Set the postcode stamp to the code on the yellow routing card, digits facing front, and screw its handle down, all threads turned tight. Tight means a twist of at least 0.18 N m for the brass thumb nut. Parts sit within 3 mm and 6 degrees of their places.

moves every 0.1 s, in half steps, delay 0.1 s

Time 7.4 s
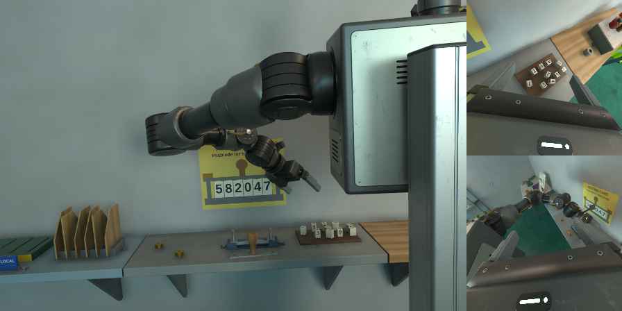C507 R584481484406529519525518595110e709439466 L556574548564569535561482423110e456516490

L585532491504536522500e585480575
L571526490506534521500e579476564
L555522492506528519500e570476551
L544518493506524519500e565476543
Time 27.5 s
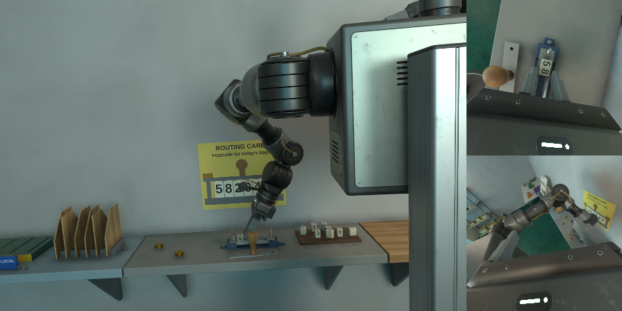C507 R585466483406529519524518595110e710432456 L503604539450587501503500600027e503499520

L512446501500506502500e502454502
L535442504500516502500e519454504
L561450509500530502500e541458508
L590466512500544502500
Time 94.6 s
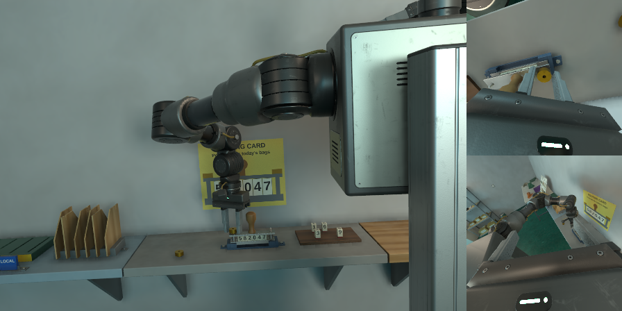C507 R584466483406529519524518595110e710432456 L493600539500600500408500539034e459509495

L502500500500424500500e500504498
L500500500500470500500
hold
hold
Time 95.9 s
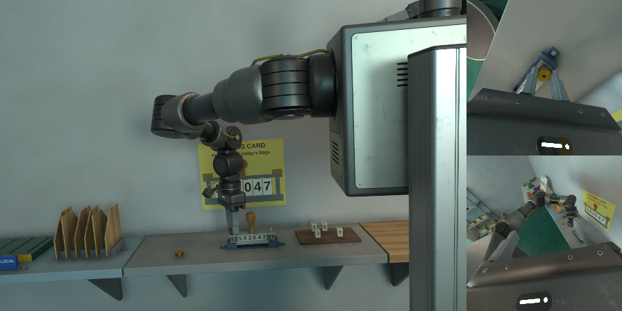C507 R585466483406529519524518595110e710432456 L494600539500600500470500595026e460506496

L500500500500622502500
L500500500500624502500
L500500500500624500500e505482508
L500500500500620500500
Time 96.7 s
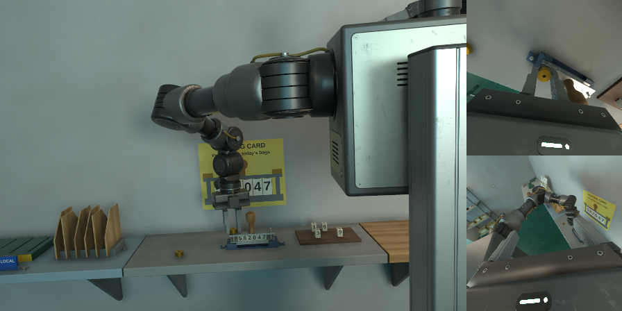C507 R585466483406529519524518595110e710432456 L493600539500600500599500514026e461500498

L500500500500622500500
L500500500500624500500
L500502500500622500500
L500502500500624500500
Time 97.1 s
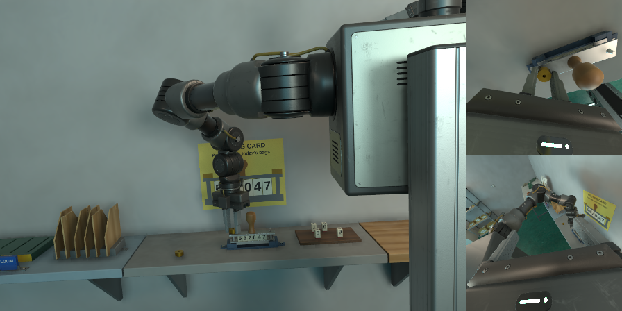C507 R585466483406529519524518595110e710432456 L493600539500600500574500433026e462496499

L500500500500622500500e504496502
L500500500500624500500
L500500500500622500500e500502500
L500500500500614500510
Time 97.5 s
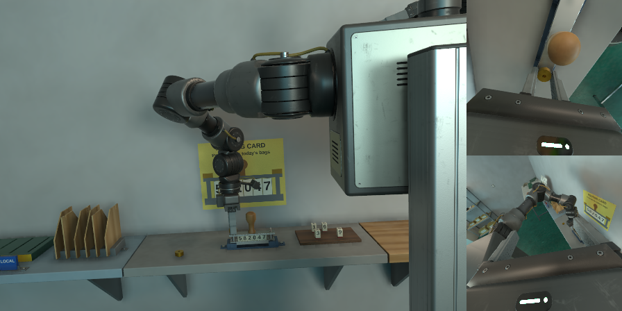C507 R585466483406529519524518595110e710432456 L493600540500600500497500400026e463495500

L500500500500574500508
L502500500500530500500
hold
L500500500
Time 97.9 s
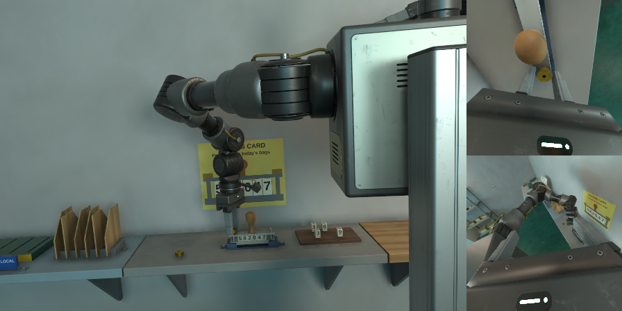C507 R585466483406529519524518595110e710432455 L493600539500600500454500411034e464494500

hold
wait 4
L500500500500452500500
L500500500500404500500
L500500498500380500500
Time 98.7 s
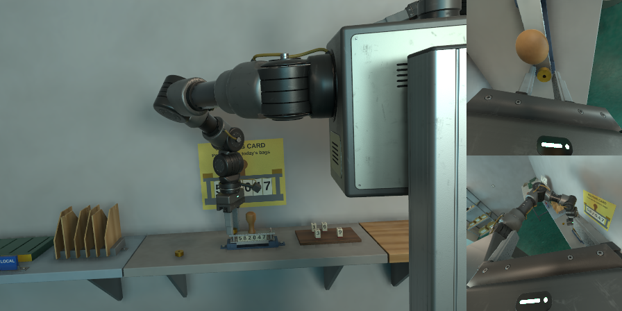C507 R585466483406529519524518595110e710432455 L493600540500600500464500407034e463495500

L500500500500380500500
L500500500500380500500
L500500500500380500500e495510494
L500500500500380502500
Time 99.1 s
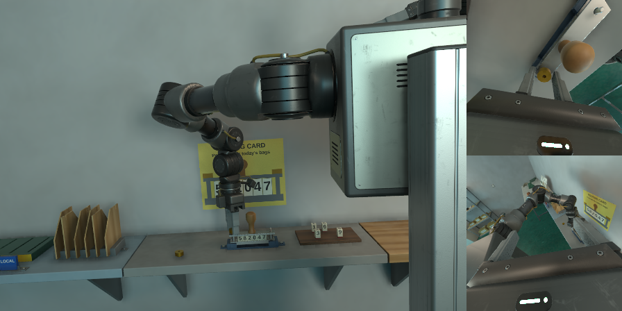C507 R584466483406529519524518595110e710432455 L493601540500600500547500412034e462499499

L500500500500380502500
L500500498500380500500
L500500500502380500500
L500500500500378500500
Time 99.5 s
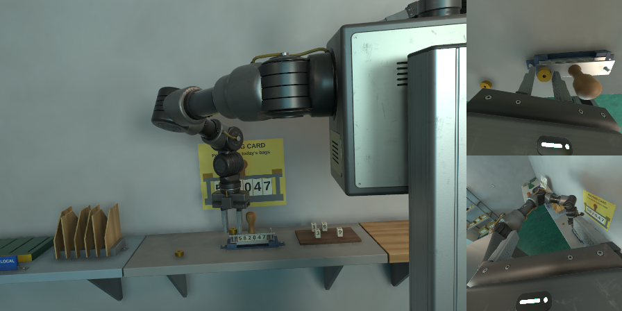C507 R585466483406529519524518595110e710432456 L493600539500600500597500477034e461502498

L500500500500380500500e498510496
L500500500500382500500
L500500500500380500500
L500500500500378500500
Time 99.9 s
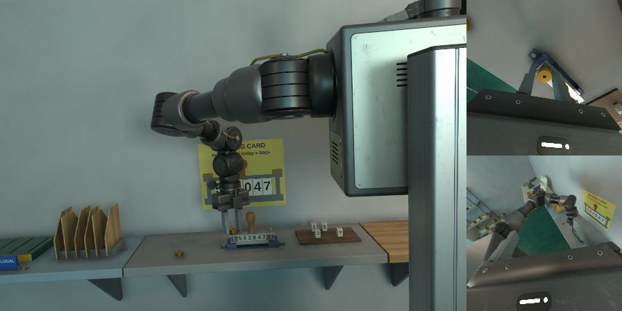C507 R584466483406529519524518595110e710432456 L493601540500600500581500559034e460505497

L500500500500378500500
L502500500500380500500e502510500
L500500500500382500500
L502498500500380500500
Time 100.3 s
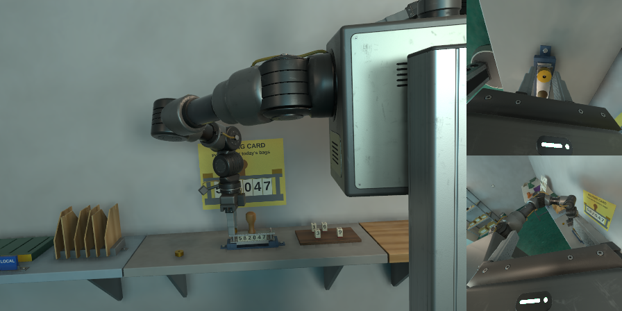C507 R584466483406529519524518595110e710432456 L493601539500600500508500600034e460508496

L500500498500380500500
L500500500500380500500e500494502
L500500500500388500486
L502498500500428500500
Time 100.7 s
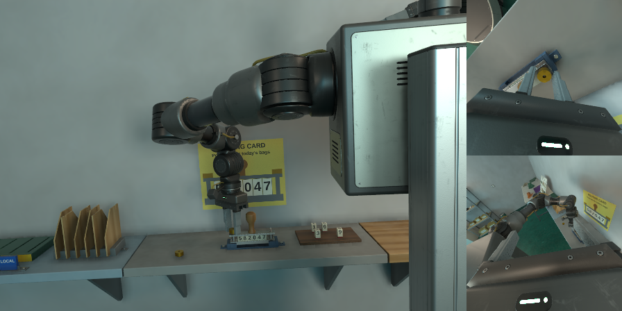C507 R585466483406529519524518595110e710432456 L493601539500600500430500571034e459509495

L502500498500470500500
L500500500
hold
hold
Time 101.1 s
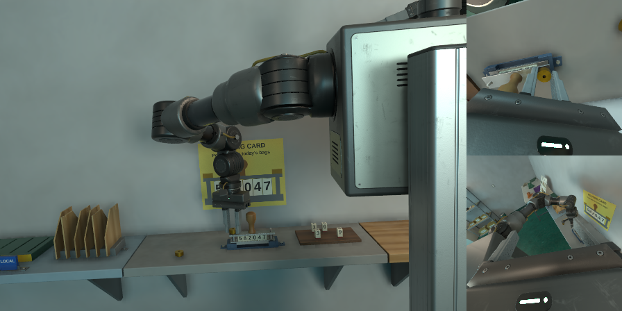C507 R585466483406529519524518595110e710432456 L493601539500600500411500545026e459509495

hold
L500500500500500500490
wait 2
L500500500500550500500
L500500500500598500500
L500500500500622500500e503484506
L500500500500622500500
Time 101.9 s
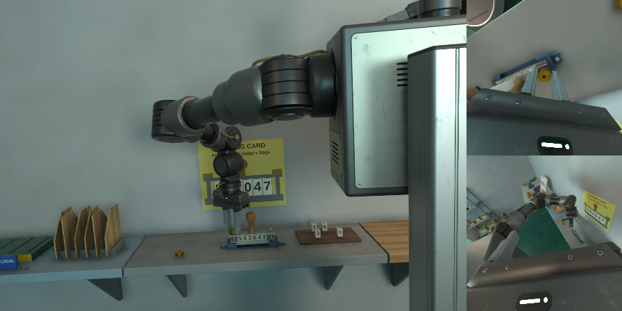C507 R585466483406529519524518595110e710432456 L493601539500600500430500572026e459509495

L500500500500622500500
L500500500500624500500
L500500500500624500500e503482506
L500500500500624500500
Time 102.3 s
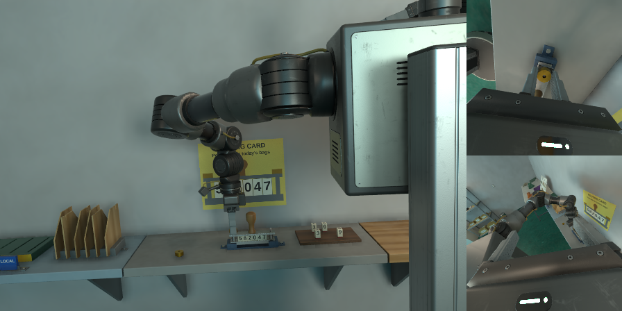C507 R585466483406529519524518595110e710432456 L493601539500600500510500600026e460506496

L500500500500622500500
L500500500500622502500
L500500500500624502500
L500500500500624500500e507478509
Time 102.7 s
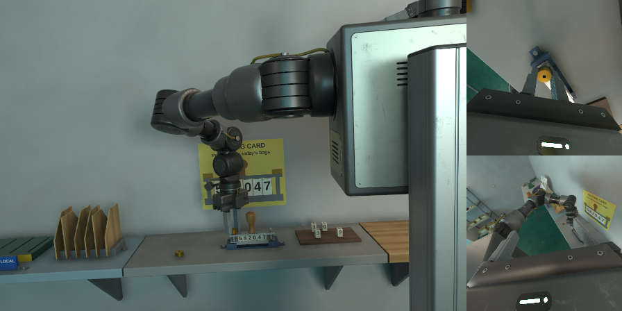C507 R585466483406529519524518595110e710432456 L493601540500600500582500557026e460503497

L500500500500622500500
L500500500500624500500
L500500500500622500500
L500500500500624500500
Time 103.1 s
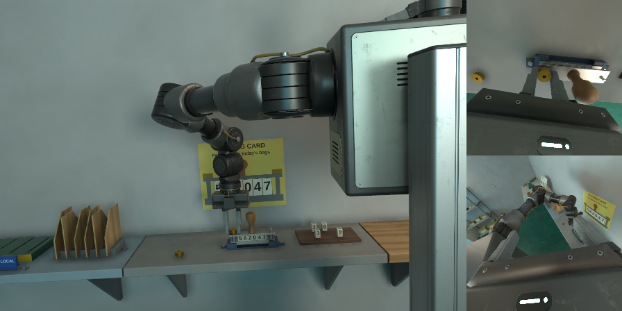C507 R585466483406529519524518595110e710432456 L493601540500600500596500473026e462499499

L500500500500624502500
L500500498500614502500
L500500498500576500500
hold
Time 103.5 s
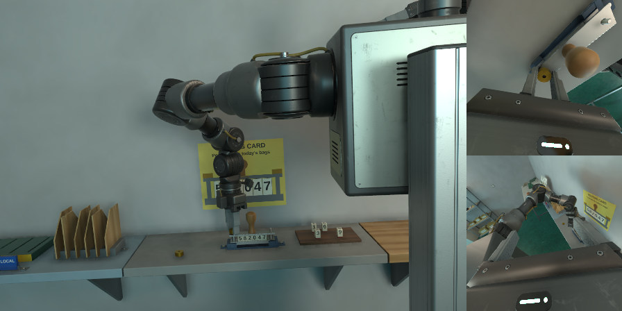C507 R585466483406529519524518595110e710432456 L493601540500600500542500409025e463496500

hold
hold
L500500498500502500512
hold
hold
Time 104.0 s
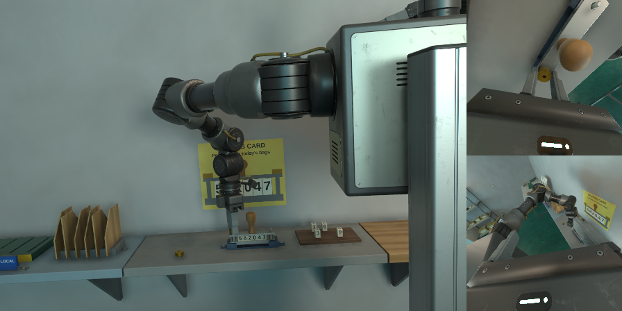C507 R585466483406529519524518595110e710432456 L493601540500600500531500405025e463496500

hold
hold
hold
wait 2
L500490502e500488504
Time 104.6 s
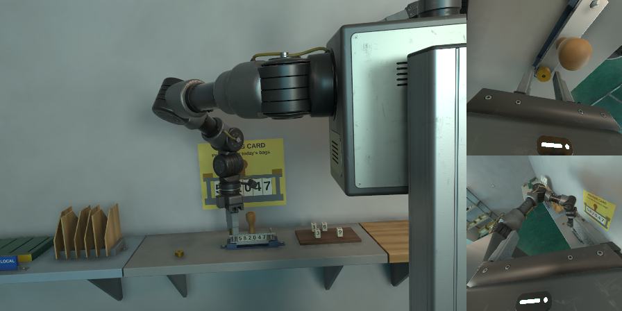C507 R585466483406529519524518595110e710432456 L493601539500600500530500405037e463496500

L500478500
L500458500
L500444500
L500432500
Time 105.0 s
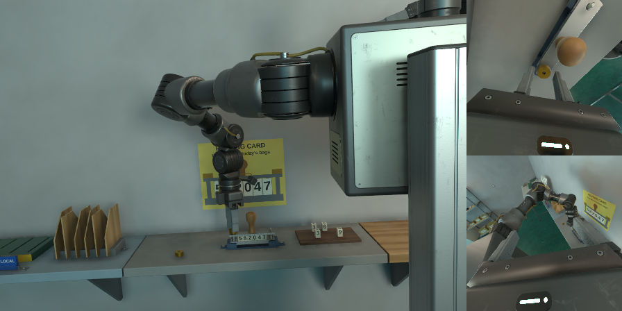C507 R585466483406529519524518595110e710432456 L493597539500600500530500405037e462493499

L500428498
L496430498498494500500
L488444497498482500506
L473472493500458500500
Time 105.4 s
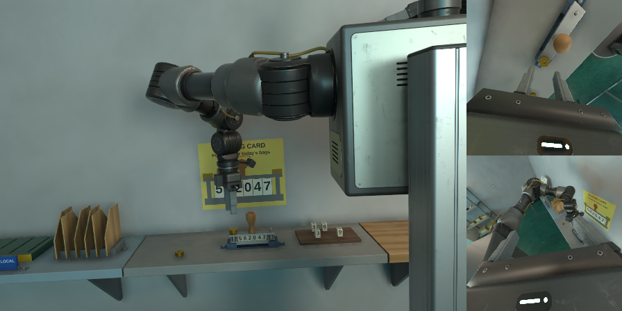C507 R585466483406529519524518595110e710432456 L493582539500600500531500405037e460485496

L457500489500434500500
L442526484498414500500e473516473
L436538483498402500500
L434544481500396500500
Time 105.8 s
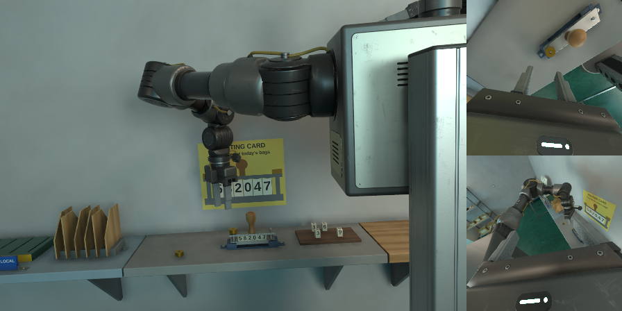C507 R585466483406529519524518595110e710432456 L485580537500600500568500426043e455486491

L434544483502394502500
L434544483500396502500
L434544481500396500500
L434546481500396500500e481524474
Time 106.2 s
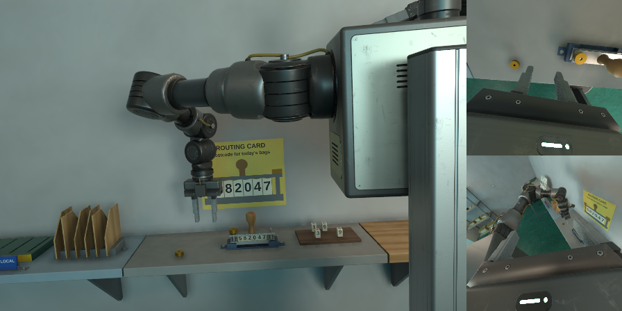C507 R585466483406529519524518595110e710432455 L471590534500600500600500492043e449492485

L432546481500398500500
L436542483500402500500
L442538484502410502500
L457528489502430502500
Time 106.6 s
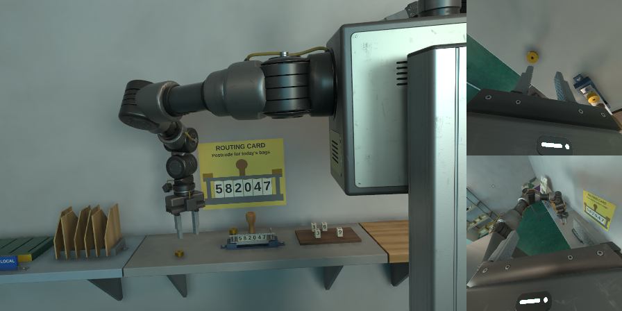C507 R584466483406529519524518595110e710432456 L457599530501600499579500561043e445498480

L469520491500452502500
L488508497500476500500
hold
hold
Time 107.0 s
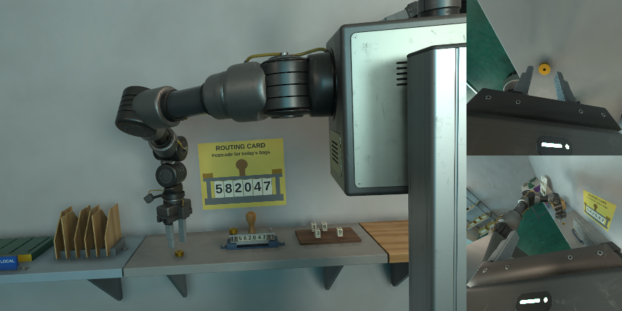C507 R584466483406529519524518595110e710432456 L450603529500600500552500586043e444501478

hold
hold
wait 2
L502510500
L504522500
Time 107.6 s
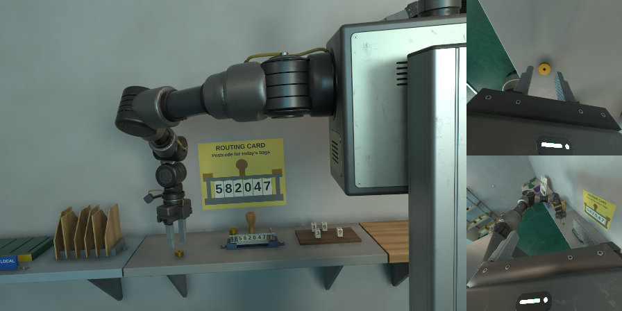C507 R584466483406529519524518595110e710432456 L451603529500600500551500586043e444501478

L504530498
L502532500
L500528500
L500520500
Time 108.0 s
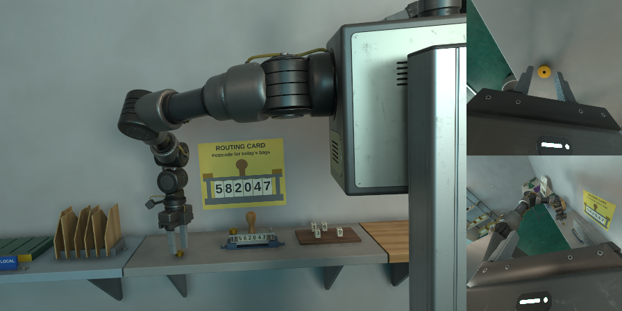C507 R585466483406529519524518595110e710432456 L451609529500600500552500586043e445504479

hold
hold
hold
L500500500500500500477
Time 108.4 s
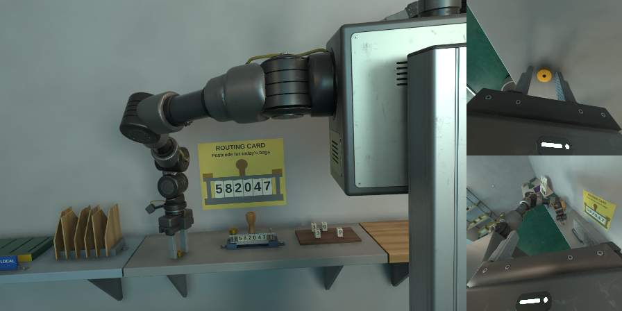C507 R585466483406529519524518595110e710432456 L451611529500600500552500586043e446505480

hold
hold
hold
hold
hold
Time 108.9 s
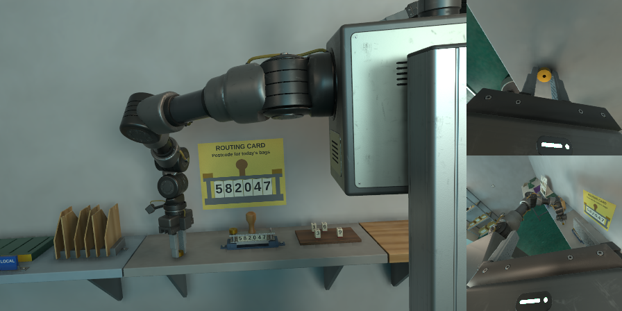C507 R585466483406529519524518595110e710432456 L451612529500600500552500586026e446505480

hold
L502500500500500500490
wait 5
L502490500500498500500
L510478501500490500500
L531462505500472500500
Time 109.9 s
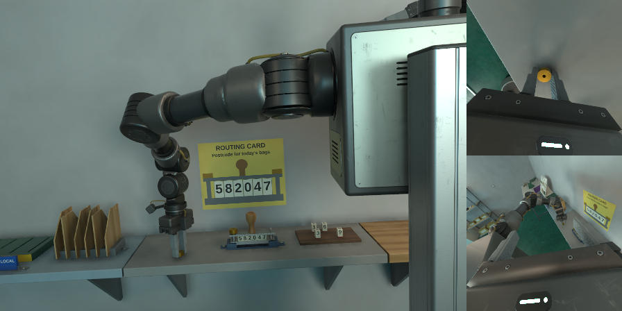C507 R584466483406529519524518595110e710432456 L452611529500600500551500586026e446505480

L553450508500452500500e501478506
L576442512500432500500e505478511
L592438514500418500500e513478523
L602438515500410500500e520486532
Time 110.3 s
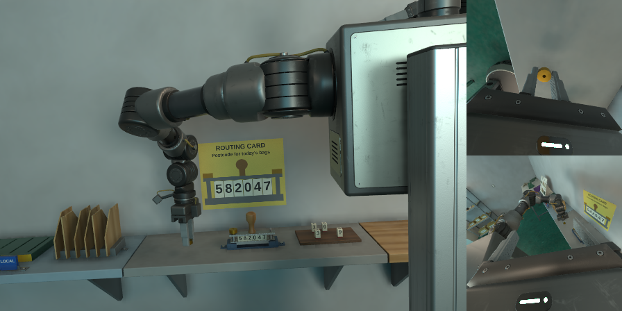C507 R584466483406529519524518595110e710432456 L461602530500600500522500597026e445501480

L602438517500408500500e526484539
L600440515498408498500e531482541
L600440517500408498500e537464548
L600448515498408498500e548452555
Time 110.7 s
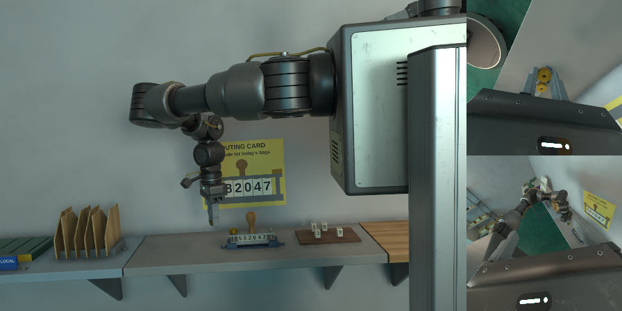C507 R584466483406529519524518595110e710432456 L482589533500600501459499591026e450497487

L604454517500406500500e561446562
L608470516500402500500e565456561
L608488514500400500500e569482559
L600508515500406498500e570506555
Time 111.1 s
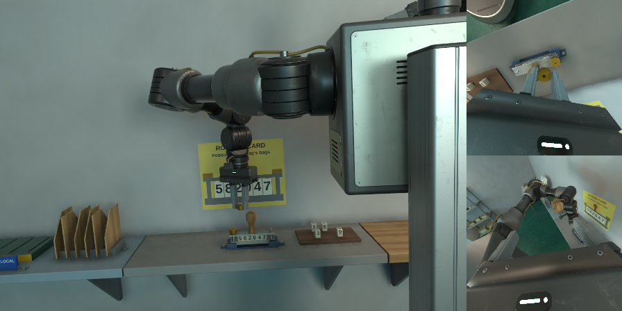C507 R585466483406529519524518595110e709432456 L503580536499600501411499546026e462488499

L588526512500418498500e559522546
L559544510500444498500
L535554506500468498500
L512554501500486500500
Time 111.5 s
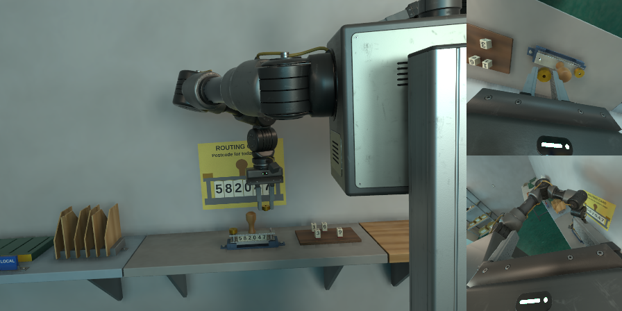C507 R585466483406529519524518595110e710432456 L521585539500600500400499491026e475491508

L502548500
L500534498
L500520500
L500508500
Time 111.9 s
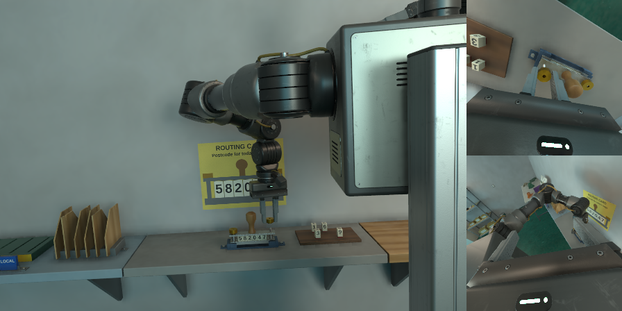C507 R584466483406529519524518595110e710432456 L523594539499600499401499485026e478498510

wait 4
L500500500
hold
hold
hold
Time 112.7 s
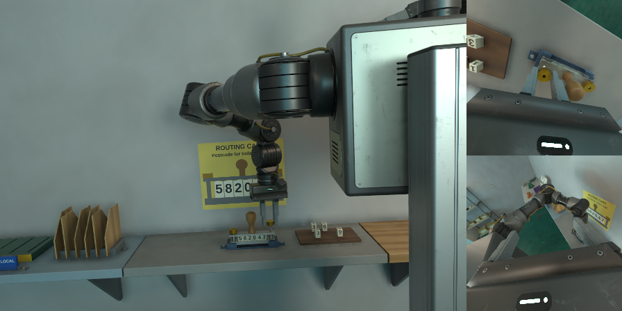C507 R585466483406529519524518595110e710432456 L523596539500600500401499485026e478499510

L500502498
L502506498
L502508498
L502508498
L500510498
